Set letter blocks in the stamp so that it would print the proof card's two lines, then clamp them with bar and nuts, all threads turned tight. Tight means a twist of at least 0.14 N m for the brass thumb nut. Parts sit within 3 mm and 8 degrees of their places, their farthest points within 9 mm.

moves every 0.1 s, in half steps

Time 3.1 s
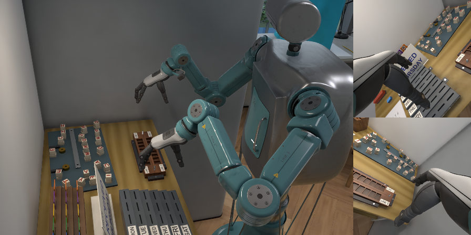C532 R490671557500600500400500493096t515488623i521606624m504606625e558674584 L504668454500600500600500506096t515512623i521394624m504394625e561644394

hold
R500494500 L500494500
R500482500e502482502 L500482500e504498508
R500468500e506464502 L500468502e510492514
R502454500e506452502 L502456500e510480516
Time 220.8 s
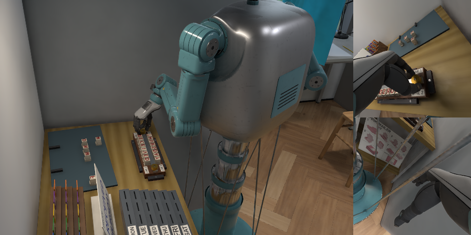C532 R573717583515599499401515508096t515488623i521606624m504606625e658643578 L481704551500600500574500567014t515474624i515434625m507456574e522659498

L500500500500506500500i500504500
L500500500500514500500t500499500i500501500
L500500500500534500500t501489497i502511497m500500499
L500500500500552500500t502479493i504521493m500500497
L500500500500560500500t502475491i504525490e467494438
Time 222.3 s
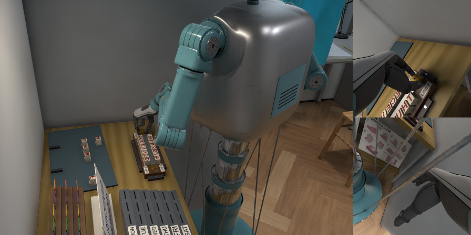C532 R573717583515599499401515508096t515488623i521606624m504606625e658643578 L481704551500600500599500487009t519470624i515436625m507456564e509655475

L500500500500558500500
L500500500500556500500t493486496i503516495
L500500500500536500500
hold
hold
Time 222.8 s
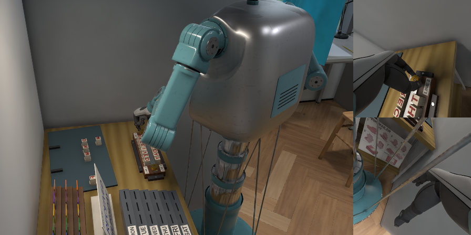C532 R573717583515599499401515508096t515488623i521606624m504606625e658643578 L481704551500600500590500457009t518469624i515436625m507455563e500650467

hold
L499502496t494491497i502512496
Lt498497499i501504499
Lt500501500i500499500
L498502498t500501500i500499500
L498502498t499502500i500499500
Lt499503500i500498500
L498494498t498506500i500495500m500501502
L500486500t497506500i500494500m500501506
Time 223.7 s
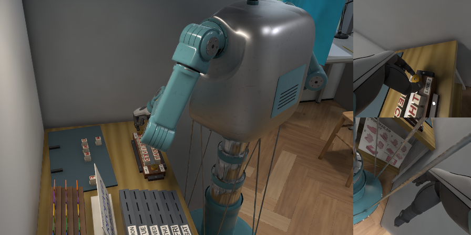C532 R573717583515599499401515508096t515488623i521606624m504606625e658643578 L481703550500600500590500457016t518475624i515431625m507456564e500650466

L500468500t497504500i500497500m500502507
L500454498502496500500m500501507
L500442488500482500500m499500506e500500502
L502438476500466500500t499500500e511506510
L503436468500450500500
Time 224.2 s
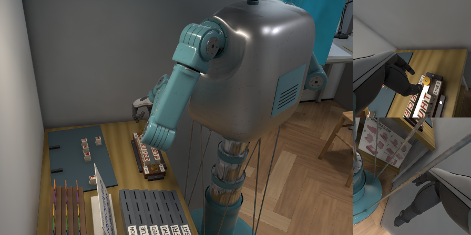C532 R573717583515599499401515508096t515488623i521606624m504606625e658643578 L481690547500600500596501473020t516478624i515429625m506457573e500650467

L504436462500442500500m500500502
L503436466500450500500m500500501
L502436476500466500500e539522536
L500440490498482500500e562526544
L500448498e578526548
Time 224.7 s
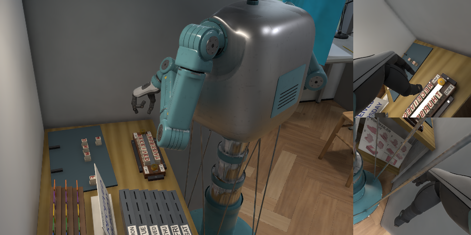C532 R573717583515599499401515508096t515488623i521606624m504606625e658643578 L481673541500600501600500505020t515477624i515429625m506457574e511655475

L500464498e561516538
L500480498e533508521
Le513504510
hold
hold
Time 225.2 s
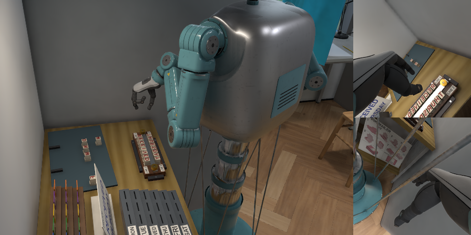C532 R573717583515599499401515508096t515488623i521606624m504606625e658643578 L482669541500600500600500505020t515477624i515429625m506457574e520658480

hold
hold
hold
hold
hold
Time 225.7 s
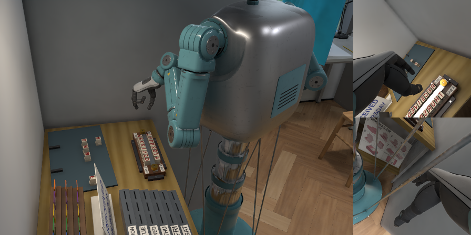C532 R573717583515599499401515508096t515488623i521606624m504606625e658643578 L482669541500600500600500505020t515477624i515429625m506457574e520658480

hold
hold
hold
hold
hold
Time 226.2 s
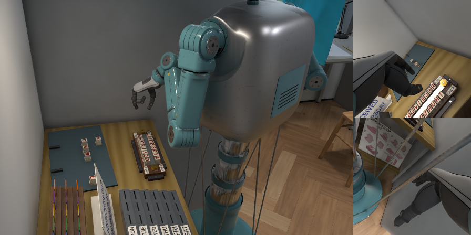C532 R573717583515599499401515508096t515488623i521606624m504606625e658643578 L482669541500600500600500505020t515477624i515429625m506457574e520658480

done
